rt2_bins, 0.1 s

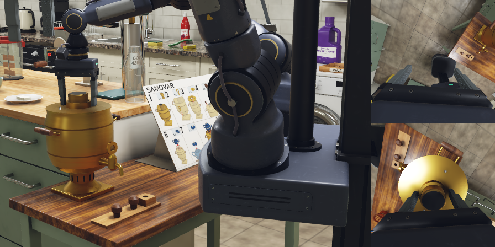R 602 -210 989, 0 0 -100, 99 11 0, 78. L 461 243 1214, 0 0 -100, 0 -100 0, 110. Base. Camera -104 1183 1289, 26 -94 -23, -96 -27 0

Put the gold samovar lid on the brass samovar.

0 128 128 128 128 128 128 60 128 128 128 128 128 128 0 128 128 128
